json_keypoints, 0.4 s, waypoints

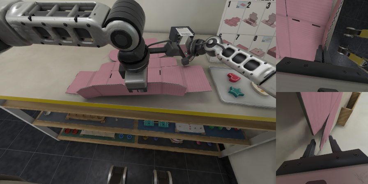R 672 -103 56, 58 69 -43, -16 62 77, 45. L 367 12 88, 22 -16 -96, -97 -3 -22, 3. Base. Head 5 50. Camera 117 7 363, 64 6 -77, 9 -100 0
{"right": {"points": [602.0, -186.1, 107.4, 677.1, -123.4, 30.7, 666.4, -83.1, 80.7]}, "left": {"points": [340.7, 31.5, 203.7, 356.3, 11.6, 85.9, 378.5, 12.3, 90.9]}, "base": [0.0, 0.0, 0.000], "head": [0.088, 0.872]}

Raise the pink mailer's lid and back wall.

{"right": {"points": [605.4, -172.5, 105.1, 680.5, -109.8, 28.4, 669.8, -69.5, 78.3]}, "left": {"points": [340.9, 31.8, 203.6, 356.2, 11.4, 85.7, 378.9, 12.2, 90.8]}, "base": [0.2, 0.0, 0.000], "head": [0.090, 0.870]}
